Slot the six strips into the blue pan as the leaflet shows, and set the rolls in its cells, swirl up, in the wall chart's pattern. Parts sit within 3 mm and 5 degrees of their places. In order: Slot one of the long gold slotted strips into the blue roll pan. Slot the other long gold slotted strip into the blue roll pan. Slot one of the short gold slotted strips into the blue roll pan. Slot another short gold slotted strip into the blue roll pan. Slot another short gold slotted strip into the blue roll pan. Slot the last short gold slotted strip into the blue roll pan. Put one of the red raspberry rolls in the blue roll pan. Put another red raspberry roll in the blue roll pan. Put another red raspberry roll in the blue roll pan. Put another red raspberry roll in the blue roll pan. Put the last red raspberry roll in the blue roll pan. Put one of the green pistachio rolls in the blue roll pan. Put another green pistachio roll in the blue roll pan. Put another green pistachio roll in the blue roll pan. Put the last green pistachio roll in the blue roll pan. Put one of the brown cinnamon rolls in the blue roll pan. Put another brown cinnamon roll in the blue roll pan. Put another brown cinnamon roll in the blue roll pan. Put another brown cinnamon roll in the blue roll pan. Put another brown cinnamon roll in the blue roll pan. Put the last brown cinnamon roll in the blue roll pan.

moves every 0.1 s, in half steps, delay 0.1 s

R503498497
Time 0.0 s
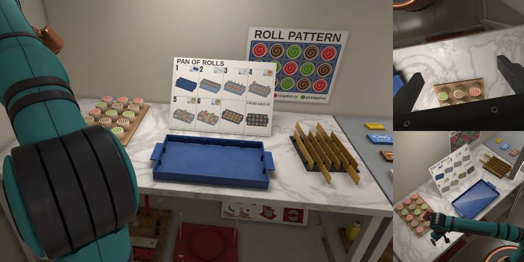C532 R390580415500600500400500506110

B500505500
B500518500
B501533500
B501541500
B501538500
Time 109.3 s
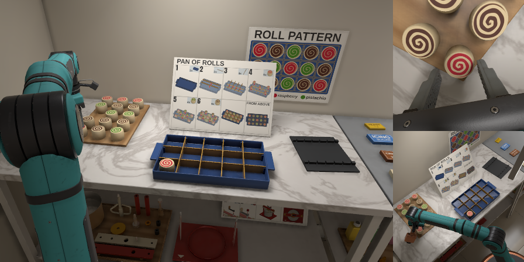C532 R389635479500600500563500422055

hold
hold
R501516496
R501534496
R501546496
R501540498
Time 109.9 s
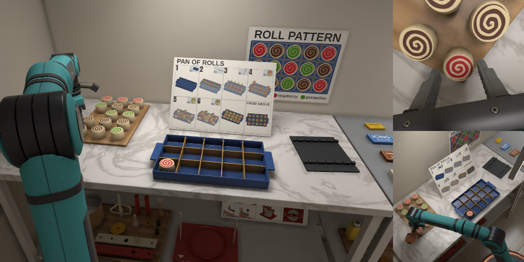C532 R389638478500600500562500422055

R503524497
R503510497
hold
hold
R501498498500500500497
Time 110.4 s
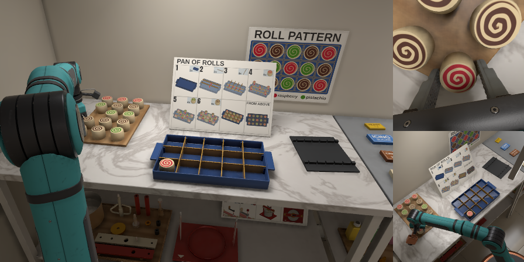C532 R389644478500600500562500422055

hold
R501498498500500500497
hold
hold
R501498498502500501497
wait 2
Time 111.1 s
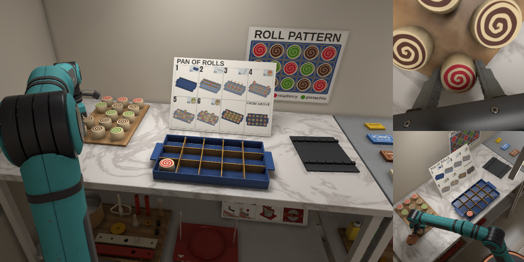C532 R389644478500600500563500422049

hold
R501492498500500500497
R501466498
R505434497
R526414488500506500500
R552416478500514500497
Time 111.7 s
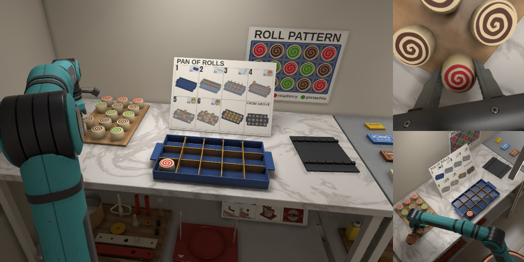C532 R389639478500600500563500422046

R582444467500524500500
R604472459500528500500
R616492453500532500500
R619496453500532500500
R619498453500534500497
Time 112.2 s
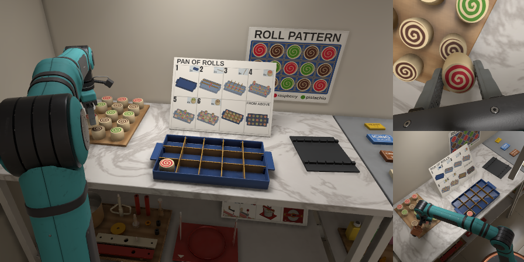C532 R407628472500600500548500412045

R619498453500534500500
R620496452500534500500
R620496452500532497500
R619496453500532497500
R619498453500532497500
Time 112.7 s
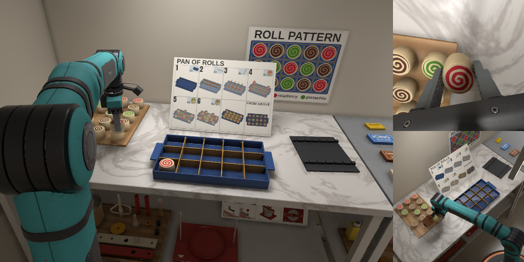C532 R435628462499600500523500403043

R619498453500534500500
R618498452500534500500
R618498452500534500497
R619498453500532497500
R619496453500532497500
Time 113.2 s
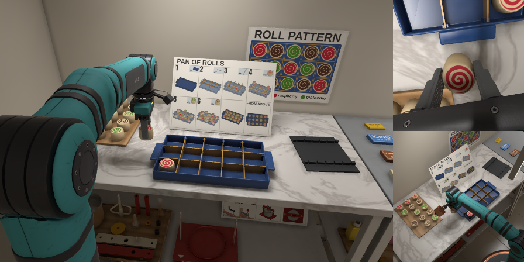C532 R462629452499600500497500400043

R618496455500532497500
R618496452500534500500
R619498453498534499500
R619498453498534499500
R618498455500532497500
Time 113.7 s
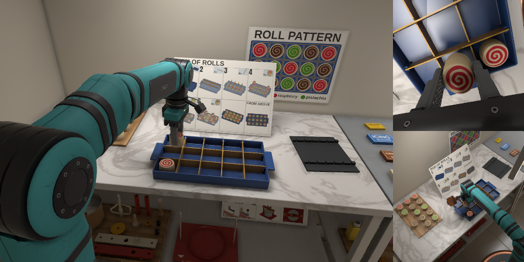C532 R489628442499600500471500404042

R619498453500532497500
R619498453500532497500
R618498455500534497500
R618496455500534497500
R619496453498534499500
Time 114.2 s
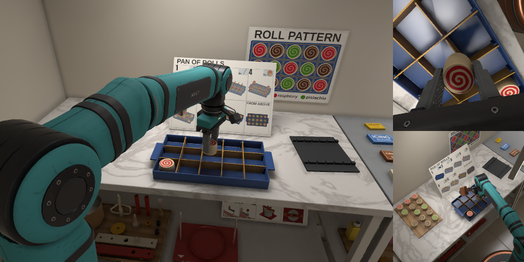C532 R516629432499600500447500415042

R619498453498532499500
R616500453498532499500
R611504457500530497500
R585520466500524497500
R555534478500516497500
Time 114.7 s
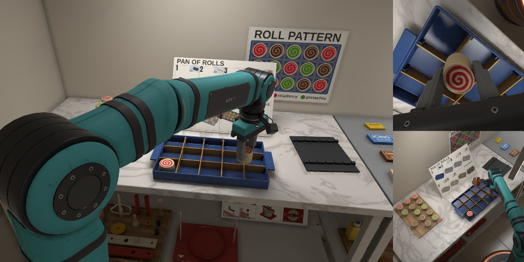C532 R543629422499600500427500432042

R525528489
R509514495
hold
hold
hold
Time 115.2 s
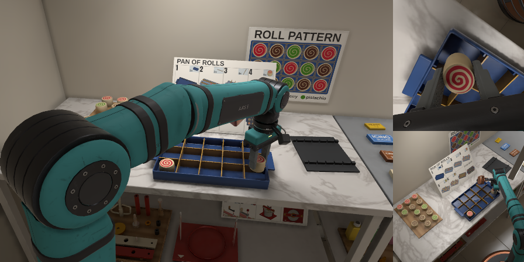C532 R551634420500600500422500437042

hold
hold
R497496500
R496496499
R496496499
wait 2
R498518496
R498538496
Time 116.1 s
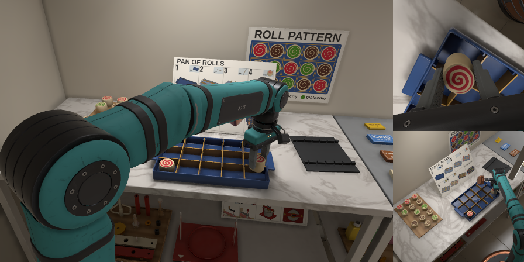C532 R551634420500600500422500437042

R498552496
R498550499
R498538499
R497526497
hold
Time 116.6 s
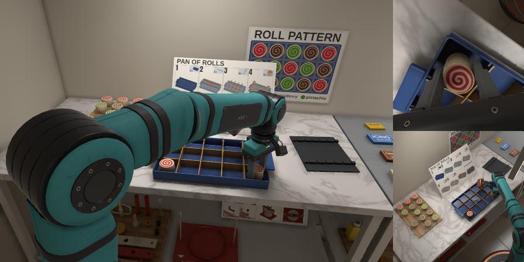C532 R551644420500600500422500437042

R498502499
R498498499
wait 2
R498498499500500500513
R498496499
hold
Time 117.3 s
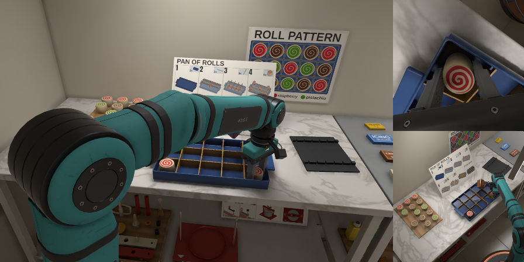C532 R551646420500600500422500437050

R497490497
R497464497
R494434501
R479416516500494500500
R454420534500486500500
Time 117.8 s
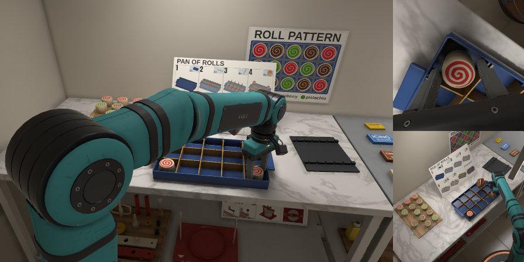C532 R550641420500600500422500437055

R426448558500478500500
R408476574500474500500
R398498582502470501500
R397502584502470501500
R397502584502470501500
